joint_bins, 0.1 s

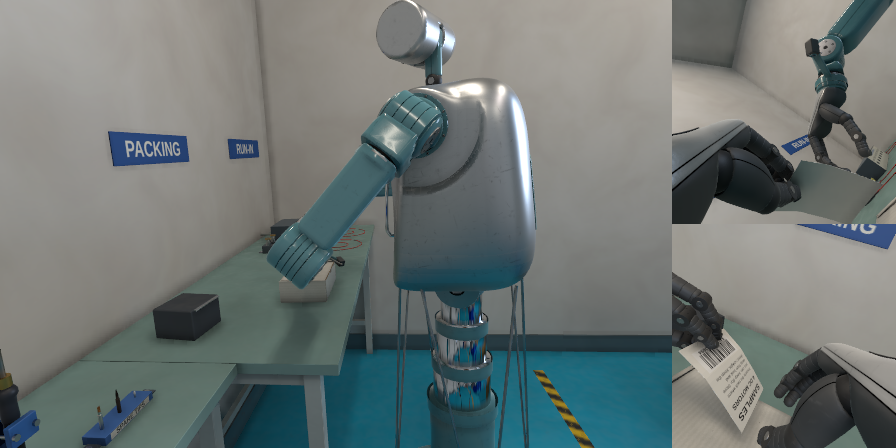R joints 36 52 -45 109 59 -42 30, 491 -165 143, 0 44 -90, 94 30 14, 34, tips 15 22 124, 21 71 125, 4 72 125. L joints 43 30 -81 101 -86 -30 117, 472 -52 174, 68 -57 -46, -21 45 -87, 0, tips 15 -42 124, 22 -53 125, 5 -54 125. Torso joints 342. Base. Camera -137 975 421, 42 -89 -17, -91 -42 -6

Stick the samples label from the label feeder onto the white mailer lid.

128 128 128 128 128 128 128 91 128 128 128 128 128 128 128 128 128 130 126 125 126 121 130 136 0 128 128 128 128 128 128 128 128 128 128 128 128 128
